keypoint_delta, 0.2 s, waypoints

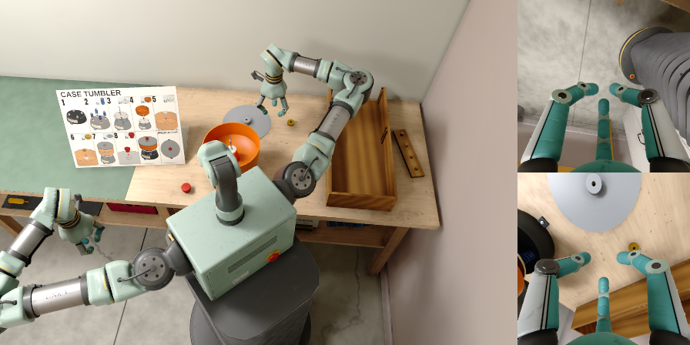R 35 1091 1016, 0 100 -1, 94 1 34, 45, tips 0 -30 146, 27 15 146, -27 15 147. L -528 1097 487, 0 100 0, 77 1 64, 20, tips 0 18 147, 15 -9 147, -15 -9 146. Base. Camera 1238, -1 83 56, 100 2 0

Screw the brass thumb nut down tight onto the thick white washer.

R547544535500500488498500513t500500500i500500500m500500500 L500500500503500503496500497i500500500m500500500 B500500500
